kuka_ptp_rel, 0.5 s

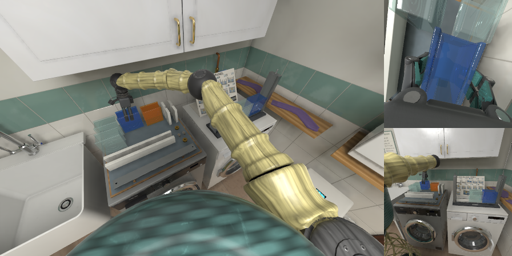R joints 95 -8 74 57 -70 -73 -50, 814 322 1013, -5 14 -99, 93 37 0, 80. Torso joints 745. Base. Head -8 48. Camera 129 -10 1591, 66 -9 -75, -14 -99 0

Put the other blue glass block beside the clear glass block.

PTP_REL {A1 4.63, A2 10.34, A3 0.07, A4 23.79, A5 -1.51, A6 3.54, A7 10.38}
GRIP(69.9)
SET_torso({t1 2.3})
